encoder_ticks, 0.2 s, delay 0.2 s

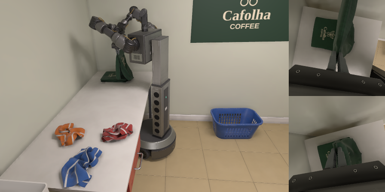R joints 129 13 -126 119 -69 11 74, 499 -206 1144, 23 -28 -93, -91 -40 -10, 7. L joints 120 7 -104 126 -57 -1 -38, 415 -12 1144, 22 -28 -93, -92 -39 -10, 7. Torso joints 826. Base. Camera -956 1698 1723, 47 -76 -46, -86 -51 -4
3519,2193,613,3400,1266,2176,2887,7,3417,2133,869,3485,1402,2040,1621,7,826,0,0,2048

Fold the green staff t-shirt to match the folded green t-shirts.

3476,2177,599,3360,1274,2145,2874,7,3378,2141,841,3465,1406,2003,1577,7,826,0,0,2048
